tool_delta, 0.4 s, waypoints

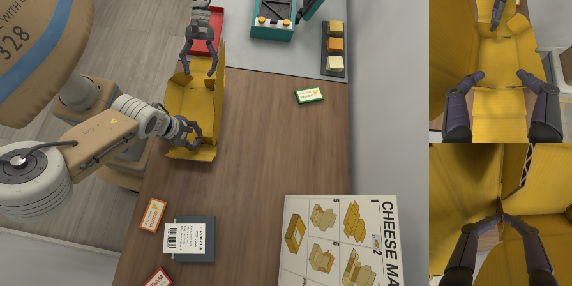R -66 673 252, 44 89 12, 4 -16 99, 0, tips 0 -5 145, 0 9 146. L -68 608 470, -8 66 -75, -99 0 11, 59, tips 0 38 146, 0 -37 147. Base. Camera 724, -2 94 33, 100 2 0

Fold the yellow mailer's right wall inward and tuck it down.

R501499503500500500500t500510495i500484492 L419501501503517505541t500520500i500480500 B500500500
